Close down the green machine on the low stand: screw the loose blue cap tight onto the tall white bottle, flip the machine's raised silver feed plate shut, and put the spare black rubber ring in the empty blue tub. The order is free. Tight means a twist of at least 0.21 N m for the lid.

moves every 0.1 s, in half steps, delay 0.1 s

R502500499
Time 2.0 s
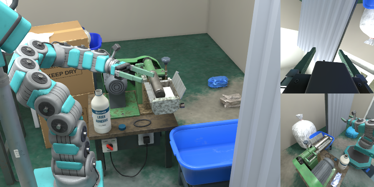C531 R503650528585507447551521584080e396624533

R498516510502500510500
R490542525507500525494
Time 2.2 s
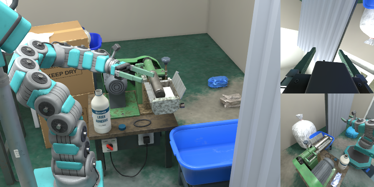C531 R503650528585508447550521584080e396624533

R484566541513498538500
R478584552516496548491
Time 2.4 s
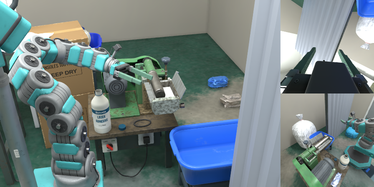C531 R501656532583519448547524585076e398620533

R475594558518494553500
R472598562519492555496
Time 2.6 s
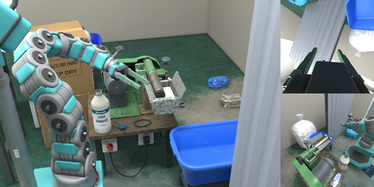C531 R498666538579537451541527587071e404613533

R470598563522492556500
R468596564522492556497
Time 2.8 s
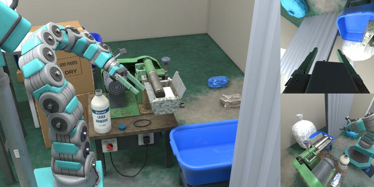C531 R495676544570556456533529590067e412607533

R467594566523488553500
R467592566522488551497
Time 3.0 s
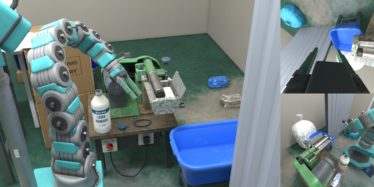C531 R491687552558572463525528593064e422603534

R466590563520486548500e591500501
R465590565521486545500e587510506
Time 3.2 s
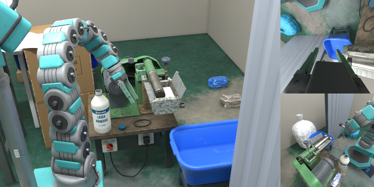C531 R487696559545584471516525596061e432601534

R464588564521486541500
R466586565520486537497
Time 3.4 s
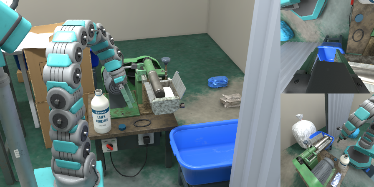C531 R483706566532592479507520598061e441603536

R466586563517486532500
R466584565517484527500
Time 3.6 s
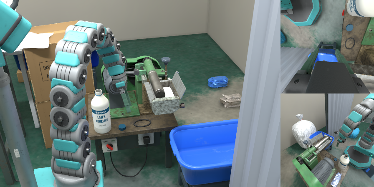C531 R479716573521597486500515599058e450606539

R467584562516484524500
R469582561514486520500
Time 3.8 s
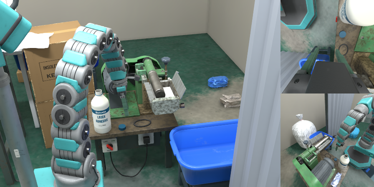C531 R476725580513599491493510599058e457611543

R472574558512486516500
R474564548508488512500
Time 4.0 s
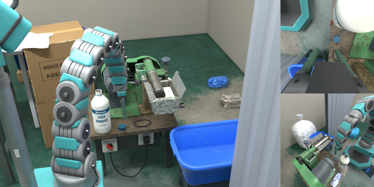C531 R472734587506600495488505599058e462617548

R480550536508492507500
R486536527507494506500
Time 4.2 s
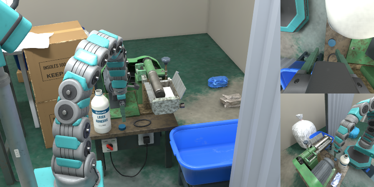C531 R470740592502600497484503599058e465622553

R492524515504494503500
R494514510503496501500
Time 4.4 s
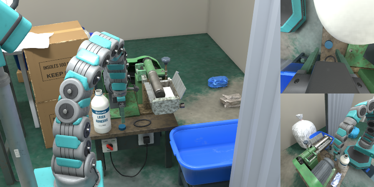C531 R469744594500600499482501598058e466625556

R495506504
hold
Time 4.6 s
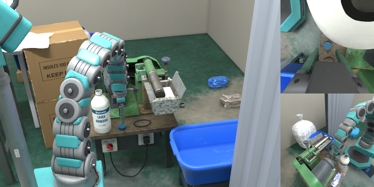C531 R468745595500600499481501598058e466627557

hold
hold
hold
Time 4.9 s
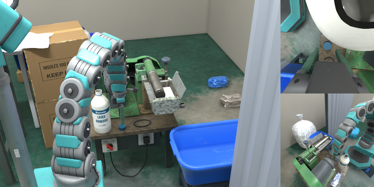C531 R468746595500600500481500598058e466627557

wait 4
R499518498
R499540498501500502500
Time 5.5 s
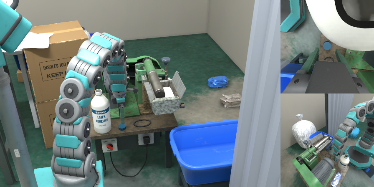C531 R468746595500600500481500598058e466627557

R500548500
R500544500
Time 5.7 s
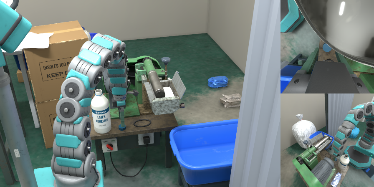C531 R468751595499600500481500598058e467630559

R500534500
R500522500
